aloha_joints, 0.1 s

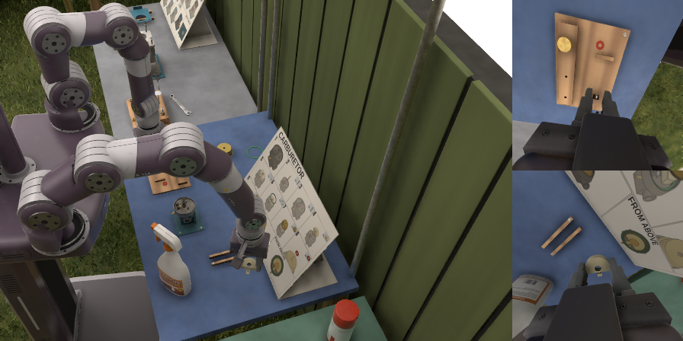R joints -1 52 19 84 -1 25 -70, 494 -179 74, 0 0 -100, 95 -30 0, 43. L joints 21 -1 89 92 -69 0 -30, 244 260 49, 1 1 -100, -98 -20 -1, 21. Torso joints 746. Base. Camera 375 -925 1292, 11 66 -75, 99 -13 3
[0.367, -0.025, 1.554, 1.601, -1.207, 0.004, -0.525, 0.22, -0.024, 0.910, 0.329, 1.467, -0.009, 0.434, -1.228, 0.45, 0.746, 0.000, 0.000, 0.000]

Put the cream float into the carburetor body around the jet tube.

[0.366, -0.025, 1.553, 1.601, -1.206, 0.004, -0.524, 0.22, -0.113, 0.805, 0.368, 1.581, 0.009, 0.397, -0.973, 0.41, 0.746, 0.000, 0.000, 0.000]
